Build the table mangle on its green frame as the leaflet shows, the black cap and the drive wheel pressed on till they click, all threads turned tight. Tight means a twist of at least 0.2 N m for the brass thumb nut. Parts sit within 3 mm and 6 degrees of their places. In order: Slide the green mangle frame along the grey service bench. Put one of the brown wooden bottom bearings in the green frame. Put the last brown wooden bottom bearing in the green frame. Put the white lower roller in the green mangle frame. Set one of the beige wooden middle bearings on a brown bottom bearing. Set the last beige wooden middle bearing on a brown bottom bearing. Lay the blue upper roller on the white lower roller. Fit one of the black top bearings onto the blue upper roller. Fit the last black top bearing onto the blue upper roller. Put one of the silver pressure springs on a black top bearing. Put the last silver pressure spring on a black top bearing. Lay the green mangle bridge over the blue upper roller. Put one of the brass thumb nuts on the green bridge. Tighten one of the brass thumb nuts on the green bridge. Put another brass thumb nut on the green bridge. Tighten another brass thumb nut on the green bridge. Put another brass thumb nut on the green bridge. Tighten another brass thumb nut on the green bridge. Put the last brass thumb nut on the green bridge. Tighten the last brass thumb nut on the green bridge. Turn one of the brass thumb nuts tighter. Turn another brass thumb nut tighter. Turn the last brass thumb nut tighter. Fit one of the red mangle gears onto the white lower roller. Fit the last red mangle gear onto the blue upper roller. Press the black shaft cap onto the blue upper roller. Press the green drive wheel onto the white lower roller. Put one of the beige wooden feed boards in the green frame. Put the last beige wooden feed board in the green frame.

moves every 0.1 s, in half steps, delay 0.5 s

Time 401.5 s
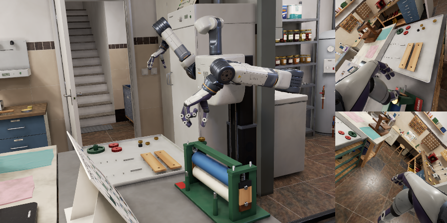C512 R480528800500600500407500464096t515488623i521606624m504606625r487607622l472604602e493462735 L522567524500600500594500466037t515479624i524427625m506427625r490459566l478461559e618535542

L457510614501516502500
L458512616501516502500
L460514615500516500500
L460518615500514500500e425464486
L458520616500516500500e414458487
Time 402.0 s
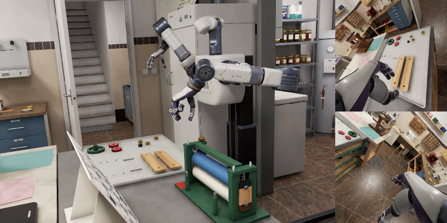C512 R479528800500600500407500464096t515488623i521606624m504606625r487607622l472604602e493462735 L512567552501600500589499454037t515479624i524426625m506427625r490459566l478461559e613533540

L457522614501516502500e405458492
L458524612503516501500e397464497
L459528613503514501500e387464505
L460530611501514502500
L461532612501516502500
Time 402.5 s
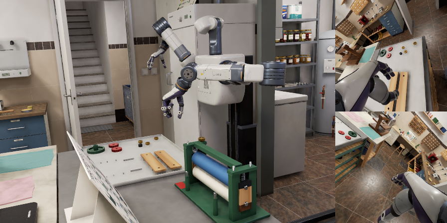C512 R480528800500600500407500464096t515488623i521606624m504606625r487607622l472604602e493462735 L502571580500600499582499443037t515479624i524426625m506427625r490459566l478461559e599526537

L458532612501516502500
L458536612500514500500
L460538611500514500500e373492548
L459540609501514502500e378498556
L461542608501514502500
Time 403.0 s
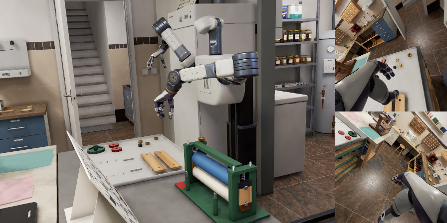C512 R479528800500600500407500464096t515488623i521606624m504606625r487607622l472604602e493462735 L492577607500600500574500433037t515479624i524426625m506427625r490459566l478461559e573517537

L461544605501514502500
L463552600501514502500
L466560589501512502500
L479566556e443542549
L491564524
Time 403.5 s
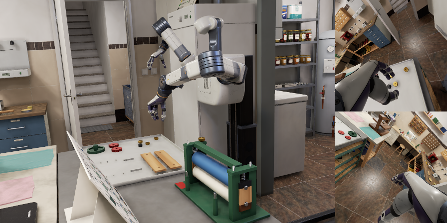C512 R479528800500600500407500464096t515488623i521606624m504606625r487607622l472604602e493462735 L483586634500600500565500424037t515479624i524426625m506427625r490459566l478461559e542514547

L498544501
hold
hold
L500500500500502500500
hold
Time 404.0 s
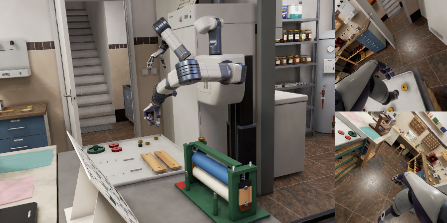C512 R479528800500600500407500464096t515488623i521606624m504606625r487607622l472604602e493462735 L476600654500600500558500419037t515479624i524426625m506427625r490459566l478461559e520522562

hold
hold
L502522499
L504544500
L505554501500498500500
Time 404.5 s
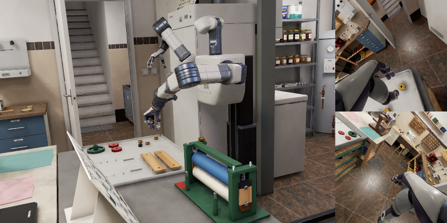C512 R479528800500600500407500464096t515488623i521606624m504606625r487607622l472604602e493462735 L476604654500600500558500418037t515479624i524426625m506427625r490459566l478461559e519526563

L503548501
L502544499
L500538500
L501524502
L500510500
hold
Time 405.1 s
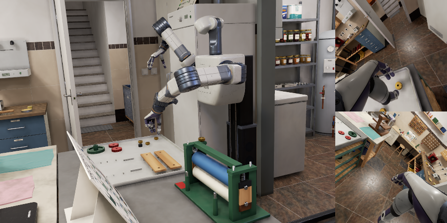C512 R479528800500600500407500464096t515488623i521606624m504606625r487607622l472604602e493462735 L477610654500600500558500418037t515479624i524426625m506427625r490459566l478461559e519530563

hold
L500500500
Lt500495500i500504500m500504500
hold
Lm500504500
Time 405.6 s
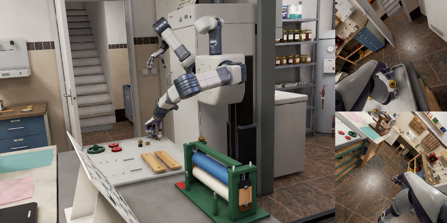C512 R479528800500600500407500464096t515488623i521606624m504606625r487607622l472604602e493462735 L477618655500600500558500419037t515479624i524426625m506427625r490459566l478461559e519537564

Lt500496500i500503500m500504500
Li500503500m500504500
Lt500497500i500503500m500504500
Lt500497500i500503500m500504500
Lt500497500i500503500m500504500
Lt500499500i500503500m500504500
Lt500501500i500503500m500499500
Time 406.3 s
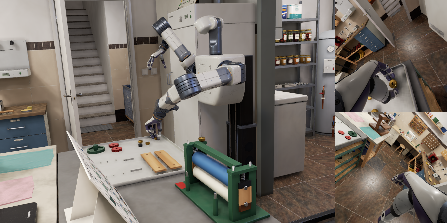C512 R479528800500600500407500464096t515488623i521606624m504606625r487607622l472604602e493462735 L477618654500600500558500419028t515474624i524431625m506432625r490459566l478461559e519537564

Li500503501
Li500503501
Li500505500
Lt500496499i499502499m500502499
Lt500491498i499503498m500504499r500500498l501500498
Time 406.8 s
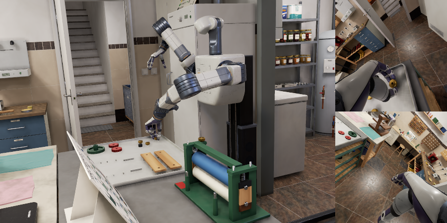C512 R479528800500600500407500464096t515488623i521606624m504606625r487607622l472604602e493462735 L477618654500600500558500419020t515471624i524435625m506437625r490459566l478461559e519537564

Li499502499r500500497
Li499503499m500503499l501499497
Lt501491498i499505499m500504499r500500497
Lt501489497i499506498m500505498r500500497l501500498
Ll500500498
